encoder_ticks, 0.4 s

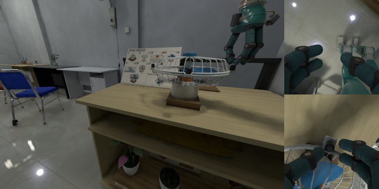R joints 128 90 -99 93 -73 86 35, 521 -383 190, 0 -1 -100, -99 13 0, 20, tips 0 -19 145, 12 18 147, -12 18 147. L joints 121 94 -58 127 -57 104 -22, 351 254 294, 0 0 -100, 1 -100 0, 25, tips 0 22 145, 12 -21 146, -12 -21 146. Torso joints 388. Base. Camera 188 -11 197, 93 -11 -34, -12 -99 0
3499,3069,926,3112,1221,3026,2451,20,0,-19,145,12,18,147,-12,18,147,3429,3115,1386,3498,1404,3233,1802,25,0,22,145,12,-21,146,-12,-21,146,388,0,0,2048

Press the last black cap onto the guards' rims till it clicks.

3505,3098,933,3161,1219,3032,2474,21,0,-18,145,12,18,147,-12,19,147,3429,3115,1386,3497,1404,3233,1801,26,0,21,146,12,-21,146,-12,-21,146,388,0,0,2048
